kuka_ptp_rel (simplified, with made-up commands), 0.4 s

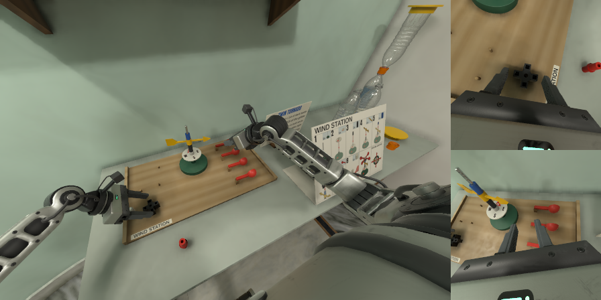R joints 13 43 -13 115 -139 62 9, 519 -255 170, 72 25 -65, 33 -94 0, 35. L joints 38 38 -53 86 -95 62 -58, 464 103 47, 6 -64 -77, -100 -9 0, 70. Torso joints 469. Base. Head -26 43. Camera 115 -36 548, 66 -32 -68, -43 -90 0

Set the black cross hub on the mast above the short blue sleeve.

L: PTP_REL {A1 -0.64, A2 -1.96, A3 -0.83, A4 -2.60, A5 -0.81, A6 -1.49, A7 -1.34}
